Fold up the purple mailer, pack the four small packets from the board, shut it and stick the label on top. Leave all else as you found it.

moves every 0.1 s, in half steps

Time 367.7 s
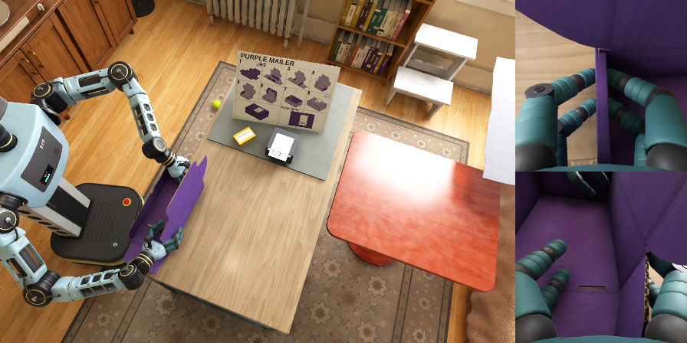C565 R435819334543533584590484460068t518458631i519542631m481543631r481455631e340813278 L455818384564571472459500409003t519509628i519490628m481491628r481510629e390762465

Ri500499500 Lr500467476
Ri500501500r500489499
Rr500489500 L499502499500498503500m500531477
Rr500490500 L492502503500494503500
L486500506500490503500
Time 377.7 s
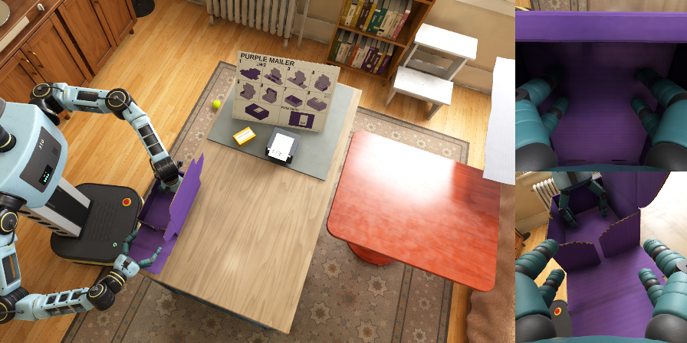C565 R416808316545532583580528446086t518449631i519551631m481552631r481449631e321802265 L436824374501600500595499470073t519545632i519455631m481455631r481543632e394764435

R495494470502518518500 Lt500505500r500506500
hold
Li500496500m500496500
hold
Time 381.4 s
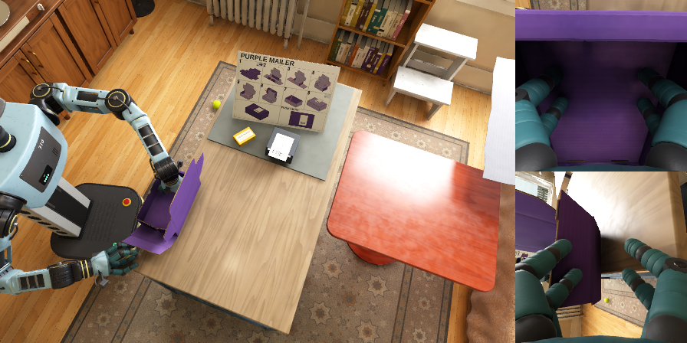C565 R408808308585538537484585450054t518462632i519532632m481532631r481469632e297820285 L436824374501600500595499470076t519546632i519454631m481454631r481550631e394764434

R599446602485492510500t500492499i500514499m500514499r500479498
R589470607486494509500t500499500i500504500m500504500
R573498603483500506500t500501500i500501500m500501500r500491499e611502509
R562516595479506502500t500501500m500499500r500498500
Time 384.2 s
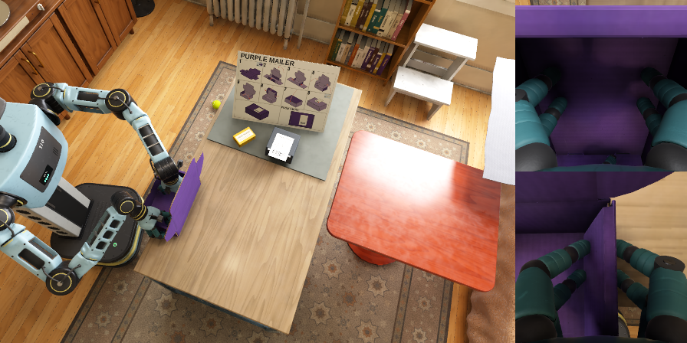C565 R432820335552584483469500405017t518483630i519517629m481518629r481476630e363799286 L436824374501600500595499470080t519548632i519451631m481453631r481550631e394764434

R514504497498498496500t500510497i500483494m500489496r500509498
R517502494497498492500t500510496i500482493m500487495r500510497e491486478
R518498492495498485500t500511496i500481492m500487495r500510497e488482472
R515494493494500478500t500512496i500481492m500487495r500511497e486476468
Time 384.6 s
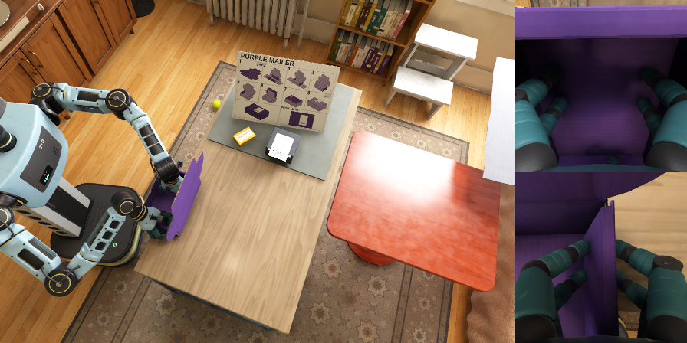C565 R433820334555581482470500404016t518483630i519515629m481516629r481477630e363798285 L436824374500600500595500470082t519549631i519451631m481453631r481550631e394764434

R513490493492500473500t500513495i500480491m500486494r500512496e486472465 L507522498
R508486494491500472500t500514494m500486494r500513496e486470465
R506486494491500472500t500515493i500481490m500486494r500513496e486472468
R503484497492500473500t501515493i500482490m500487494e488476472
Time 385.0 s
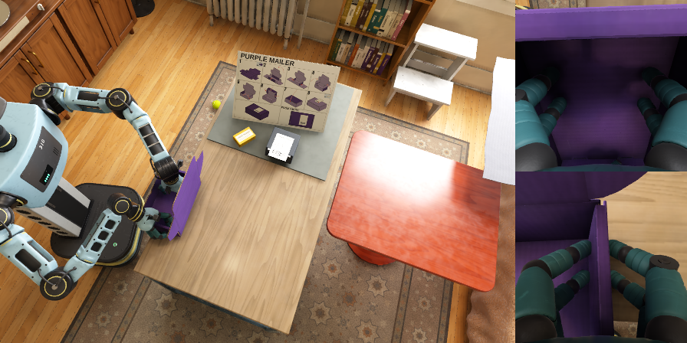C565 R434819333566572479470499404009t518485629i519511628m481512627r481481628e361794281 L436824374501600499596499470084t519550631i519450631m481452631r481551631e394764435

R501488499495500476500t501514494i500482490m500487494r500511497e488478475
R500490500497500480500t501514494i500481490m500486494e490484482
R501494501497500486500t500514494i500481490m500486494r500511497e491488486
Rt500515493i500480489m500486493r500511496
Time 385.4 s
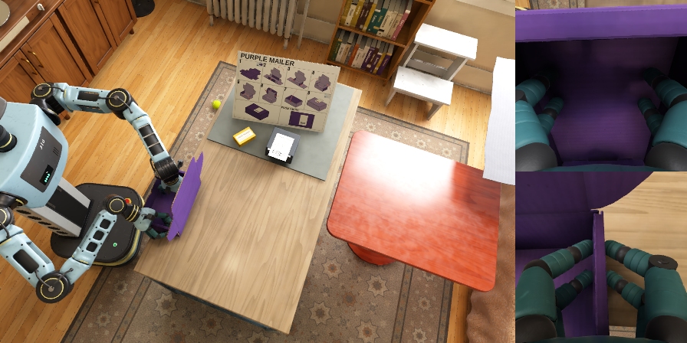C565 R433817332573564477471500404005t519487628i519509628m481510627r481484628e360792278 L436824374501600500595499470086t519551631i519449631m481448630r481551631e395764435

Ri500480488m500485492r500511496
R504500501498500496500t500516492i500479487m500484491r500511495
hold
Rt500517491i500478486m500483490r500509496
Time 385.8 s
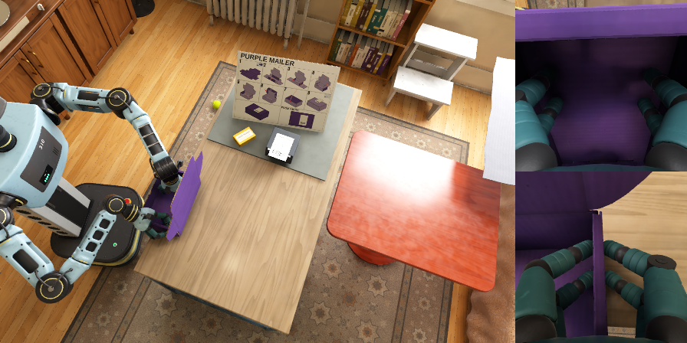C565 R433816332575562477470500404003t518488628i519508627m481509627r481488627e360792278 L436824374502600499595498469086t519550631i519448631m481448630r481551631e395764435

Rt500518491i500477485m500482490r500510496
R504500501497500497500t500515492i500479487m500483491r500508497
R504502501492500500500t500510495i500486492m500491495r500499500
R503506500487500502500t500507498i500492496m500497499r500493503e507484498
R503510497483500503500t500504499i500495498m500501501r500489503
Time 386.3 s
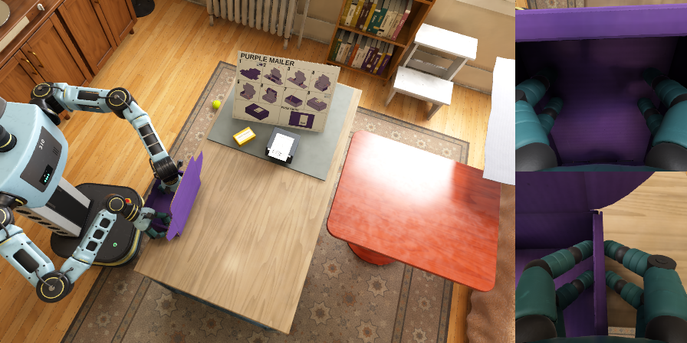C565 R433817332574562475471496404004t518488628i519508628m481508627r481486628e361791279 L436824374502600499595498469086t519550631i519448631m481448630r481551631e395764435

R503516497484500502500t500503499i500497498m500504501r500490503e510478498
R504520498t501503499i500499499m500507502r500499499e506482497
R504522498t501508498i500496499m500499500r500506498e501484493
Rt500509498i500493498m500495499r500509497
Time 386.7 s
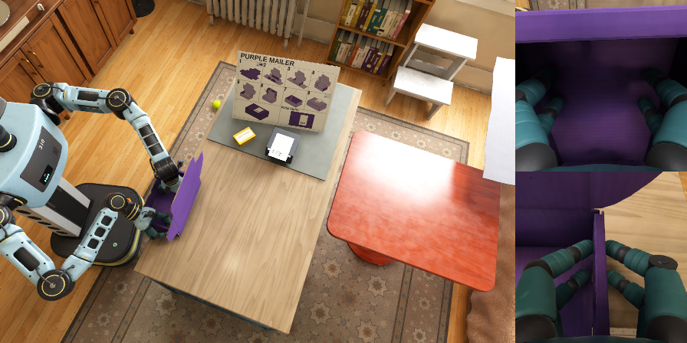C565 R433817332573562471471490405006t519487629i519509628m481512628r481480629e363788279 L436824374501600500595499469086t519551631i519449631m481449631r481551631e395764435

R504520498t500511497i500490497m500491497r500510497
Rt500508497i500492497m500496499r500504499
R504520498497502497500t500505498i500496499m500502501r500498501
R504524498t500503499i500499500m500505502r500495502e496496493
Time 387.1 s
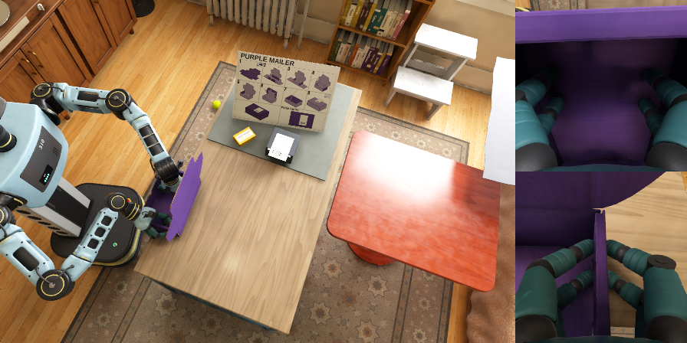C565 R433817332573562472471490405005t519488629i519509629m481508627r481485628e363788279 L436824374501600500595499469086t519551631i519449631m481449631r481551631e394764434

R504526498t500502500i500501501m500507503r500494502e496494493
R504528498t500501500i500502501m500506502r500494501e497488492
R506528497t500500501m500505502r500495501e497488492
R506528497t500500501i500502501m500504501r500496501e497488492
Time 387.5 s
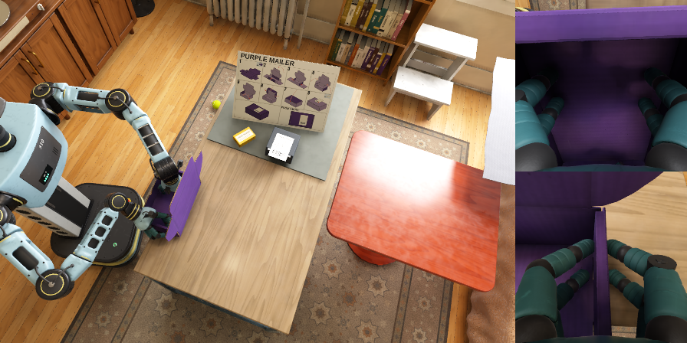C565 R433818332572563472471491405007t519487630i519511630m481514629r481479630e364786279 L436824374501600500595499469086t519551631i519449631m481449631r481551631e394764434

Rt500499501r500497501e497490492
Ri500502501m500503501
Rt500496500i500506501m500501501r500506500
Rt499495500m500501501
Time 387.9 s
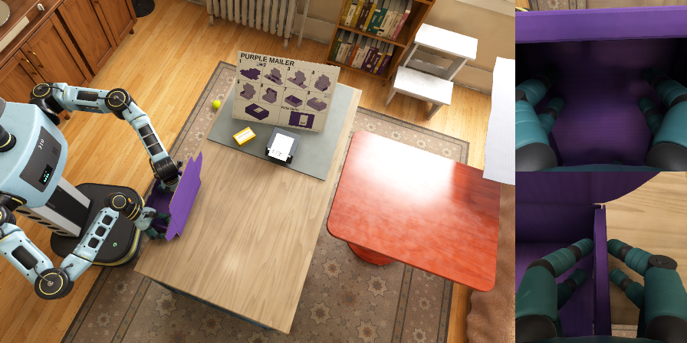C565 R433818332571564472471491405010t519486631i519512631m481517630r481476631e365784279 L436824374501600500595499469086t519551631i519449631m481449631r481552631e394764435

Rr500506500
Rt500499500
R508524497496500490500 L508518497
R513510498506496494500 L508496497
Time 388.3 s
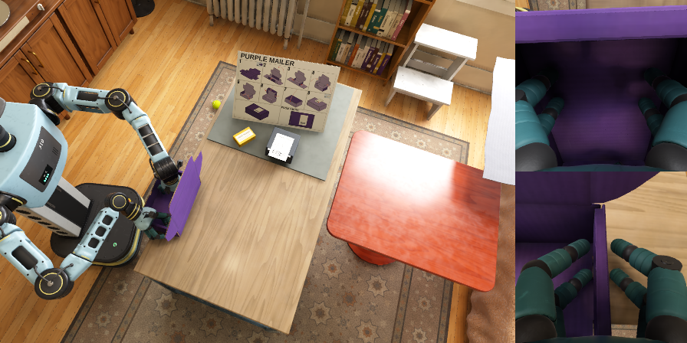C565 R433818332571565472471491405020t518481631i519517631m481518631r481482631e365784279 L436824374501600500595499469086t519551631i519449631m481449631r481552631e394764435

R518496501517494497500t500505500i500495500m500495500r500504500 L507466498
R518490501518494498500r500505500 L504434498t500499500
R510490501513496498500t500505500i500494500m500495500 L497408500i500499500m500499500r500500499e495432528
R499492504507498501500t500505500i500494500m500495500r500505500 L489400503r500501499
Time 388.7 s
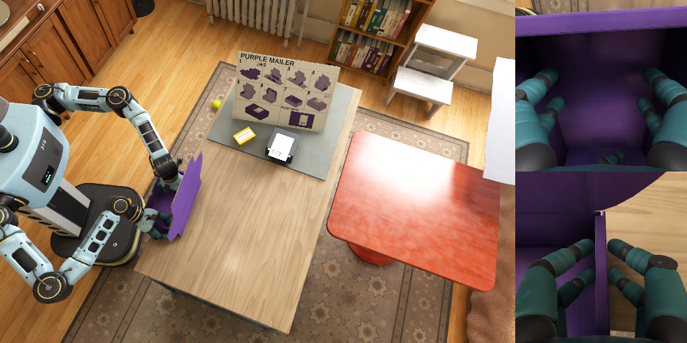C565 R435817332571568480474499404011t519486631i519513631m481514631r481486631e363783276 L436816374500600500595499469085t519550631i519450631m481450631r481550631e394760436

R496498504503498506500t500505500i500494500m500495500r500505500 L488402510t500501500r500501500
R497502503503500508500t500501500i500497500m500495500 L487420543
R500504503502500510500t500505498i500492497m500493497r500506498 L484440584
R500504503t500515492i500476486m500477487r500522488 L480456619
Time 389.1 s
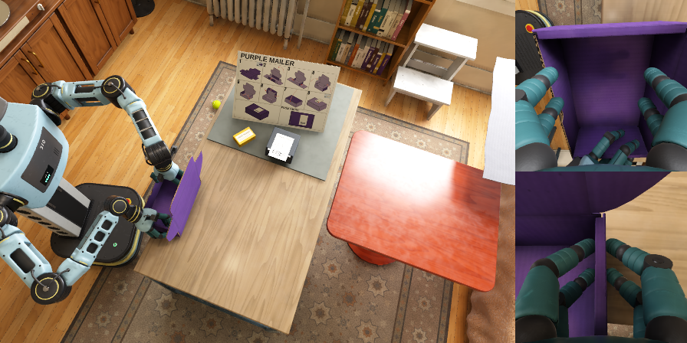C565 R434817332569570482474500403007t519488632i519511632m481511632r481488632e363782276 L433802380501600500595499469086t519551631i519449631m481449631r481551631e393752442

R502502504t500525485i500464474m500465475r500535475 L478460639
R500498503500500503500t500527483i500461470m500463471r500538471 L478462645
R503494503 L477464643
R513494510m500464472r500537472 L477464643
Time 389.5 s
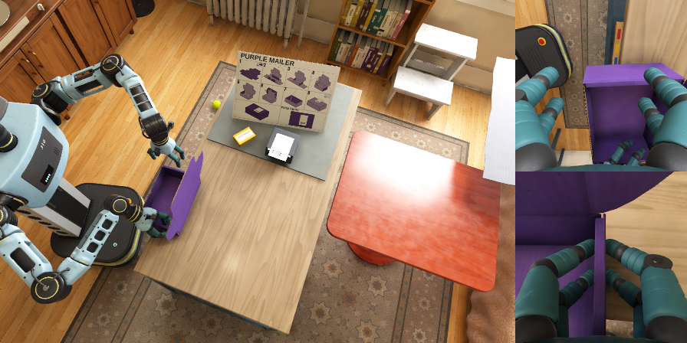C565 R433816333567572482474500403003t519490630i519509631m481509630r481490630e363782276 L429795402501600499595498469086t519551631i519449631m481449631r481551631e389749464

R526496519500502500500 L477464643
R540500530500504500500 L478464645
R552502541500506500500 L478466639
R562504548 L484476604
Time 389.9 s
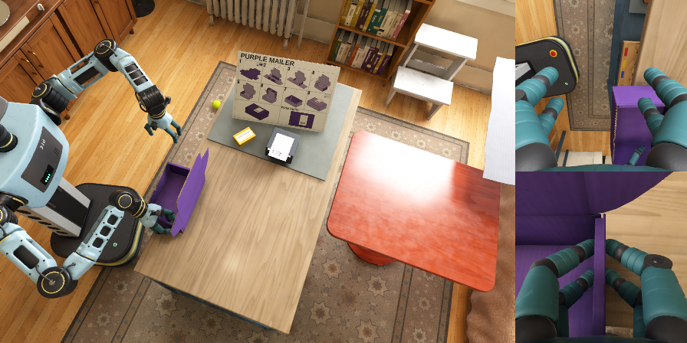C565 R438815337567572480472499404003t519490630i519509631m481509630r481490630e367782281 L425788425501600499595498469086t519551631i519449631m481449631r481551631e379750481

R568504553501506499500 L492488561
R572504555501506499500
R574504556501506499500
R569502555501506499500
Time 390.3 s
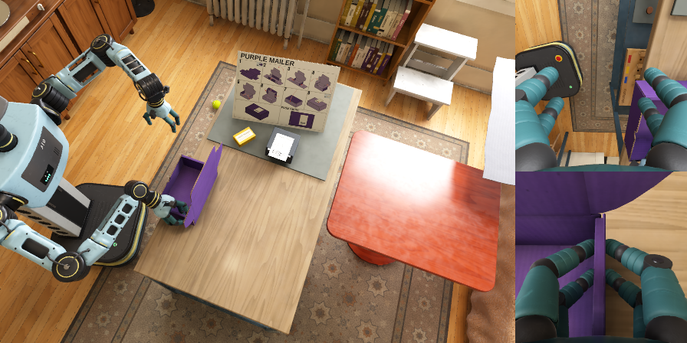C565 R449815345566572478469499405003t519490630i519509631m481509630r481490630e375782293 L423787433501600500595499469086t519551631i519449631m481449631r481551631e375750486

R566502552501506499500
R558502547
R549504538501504499500
R535508525
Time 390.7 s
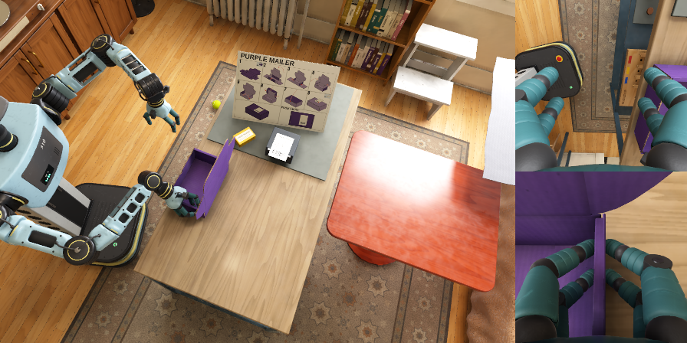C565 R458815353565572476466499406003t519490630i519509631m481509630r481490630e380781305 L423787433500600500595500469086t519551631i519449631m481449631r481551631e375750486

R520516514t500521488i500468478m500469479r500531479
R511516505t500509496i500486494m500487494r500513494
Rt500499500i500501500m500501500r500499500
Rt500497500i500503500m500503500r500497500
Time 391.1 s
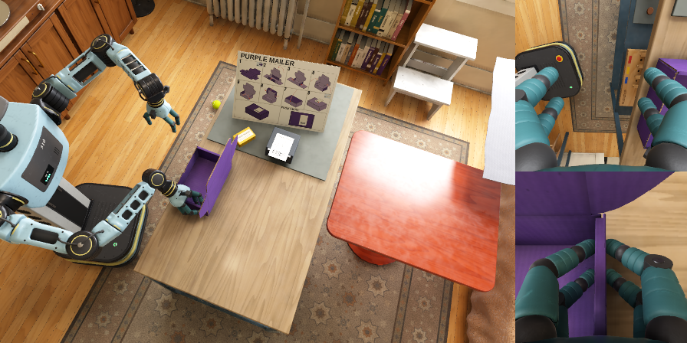C565 R460817354565572475465499406004t519490630i519510631m481509631r481489631e381781308 L423787433500600500595500469086t519551631i519449631m481449631r481551631e375750486

Rt500495500i500505500m500505500r500496500
Rt500485500i500516500m500515500r500486500
Ri500516500m500515500r500485500
Rt500491500i500511499m500511500r500490500
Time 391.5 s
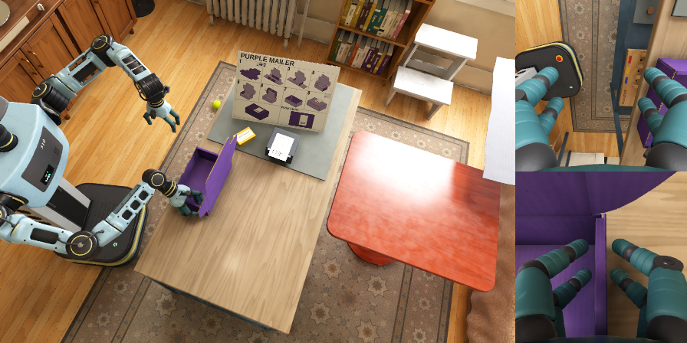C565 R460817355565572476465500406023t519480631i519519631m481518631r481481631e381782308 L423787433500600500595500469086t519551631i519449631m481449631r481551631e375750486

Ri500504499
Rm500501500
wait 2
R503502500
R503494500
R499476501
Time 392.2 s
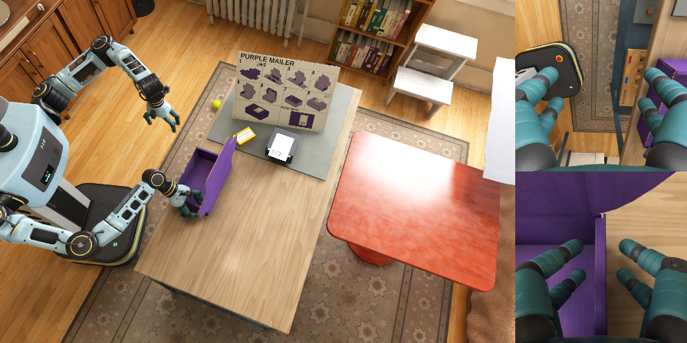C565 R460817355565572476465500406035t519474631i519526631m481526631r481474631e381781308 L423787433500600500595500469086t519551631i519449631m481449631r481551631e375750486

R485430507502500504500
R466386509504502507500t500494500i500505500m500506500r500494500
R446386479514510511500t500482500i500517500m500518500r500483500
R432416435526522513500t500475500i500525500m500525500r500475500
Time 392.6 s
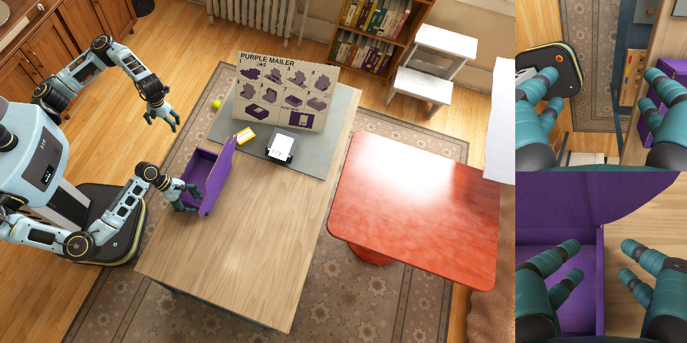C565 R455802355563574477464502407046t519468631i519530631m481530631r481469631e381776305 L423787433500600500595500469086t519551631i519449631m481449631r481551631e375750486

R427446397534534513500
R426462377539540515500t500490500i500513500
R427464373540546516500t500497500
R430464373539548517500r500498500e435478394
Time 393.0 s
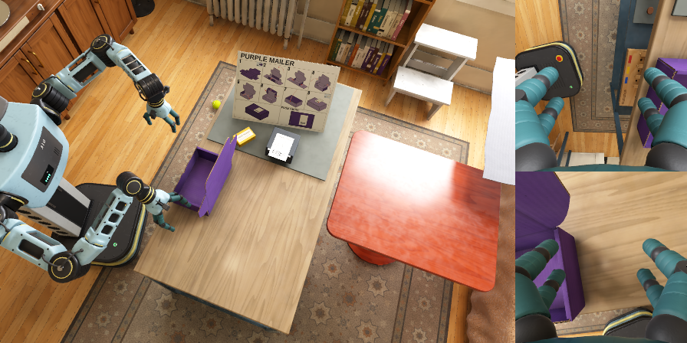C565 R444795341556581481449515415084t519449631i519550631m481550631r481450631e374775290 L423787433500600500595500469086t519551631i519449631m481449631r481551631e376750486

R432462374540550519500e427462397 Le485490513
R435462374540552519500e421464403
R434462372541552517500e413470409
R433466370540550519500
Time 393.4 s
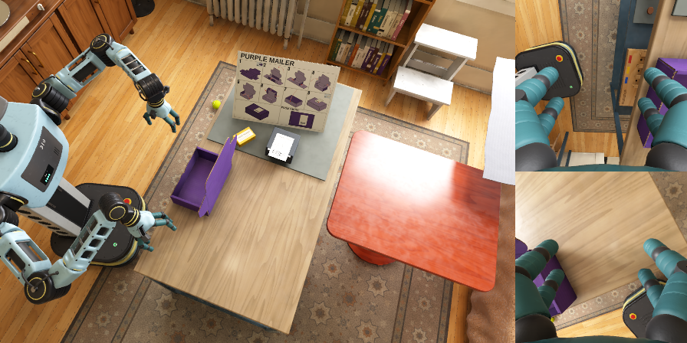C565 R432788318543590488425527440086t519449631i519551631m481551631r481449631e364771275 L423787433500600500595500469086t519551631i519449631m481449631r481551631e375750486

R433470367537546519500
R433472367534544519500
R432476369534544519500
R433478373534544519500
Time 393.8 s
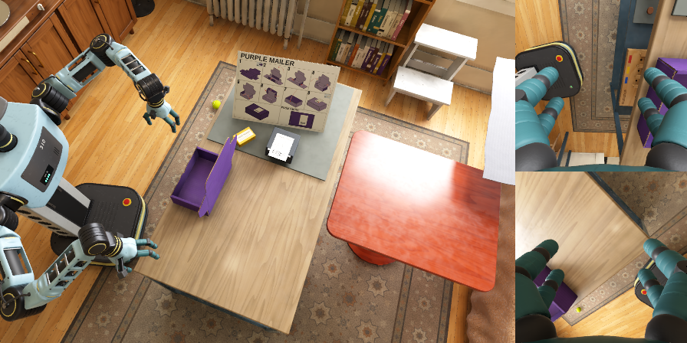C565 R422783300533594496412529463086t519449631i519551631m481551631r481449631e350770264 L423787433500600500595500469086t519551631i519449631m481449631r481551631e375750486

R451486406527534515500
R472492446
hold
hold
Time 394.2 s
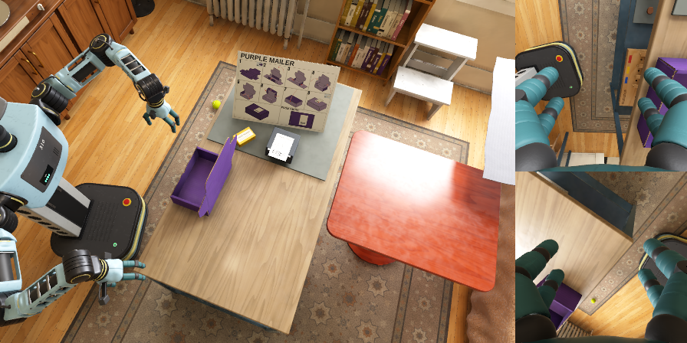C565 R413781286527596504405527483086t519449631i519551631m481551631r481449631e342769260 L423787432500600500595500469086t519551631i519449631m481449631r481551631e375750486

hold
hold
hold
hold
R508502500 L504500501
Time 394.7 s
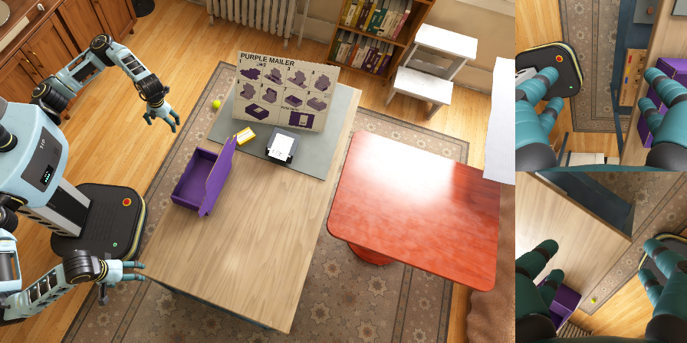C565 R413781286526597504405526483086t519449631i519551631m481551631r481449631e342769260 L423787433500600500595500469086t519551631i519449631m481449631r481551631e375750486

R513502498 L504498501
hold
hold
L503502500
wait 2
